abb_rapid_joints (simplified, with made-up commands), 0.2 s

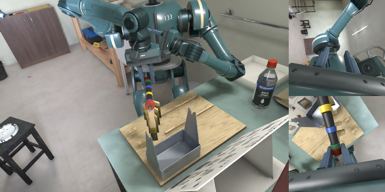R joints 132 17 -122 85 -49 76 53, 487 -64 1053, 6 5 -100, 0 -100 -5, 23. L joints 43 24 -42 122 -42 55 -160, 248 -45 1122, -54 -81 23, -12 34 93, 41. Torso joints 327. Base. Camera 1069 -49 1433, -79 -5 -61, 4 99 -13
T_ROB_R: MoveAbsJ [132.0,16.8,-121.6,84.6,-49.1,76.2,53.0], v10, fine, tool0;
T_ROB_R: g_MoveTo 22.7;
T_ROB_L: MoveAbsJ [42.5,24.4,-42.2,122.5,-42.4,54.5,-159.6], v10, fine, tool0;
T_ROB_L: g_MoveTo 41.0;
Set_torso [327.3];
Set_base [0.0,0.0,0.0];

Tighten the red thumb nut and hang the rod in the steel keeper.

T_ROB_R: MoveAbsJ [130.6,12.1,-122.7,79.8,-47.4,74.5,61.2], v150, fine, tool0;
T_ROB_R: g_MoveTo 0.0;
T_ROB_L: MoveAbsJ [42.5,24.4,-42.2,122.5,-42.4,54.5,-159.5], v10, fine, tool0;
Set_base [-0.1,-0.1,0.0];
